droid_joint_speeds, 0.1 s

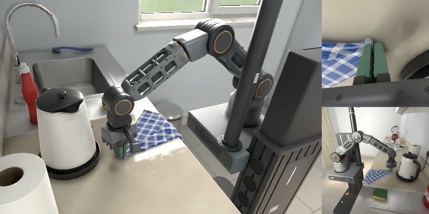R joints -93 45 78 0 57 -105, 27 549 19, 0 0 -100, -32 95 0, 3. Torso joints 500. Camera -525 713 557, 74 -40 -54, -44 -90 7

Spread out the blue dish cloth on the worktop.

[-0.32, 0.10, -0.18, -0.01, 0.08, -0.20, 0.94, 0.000]
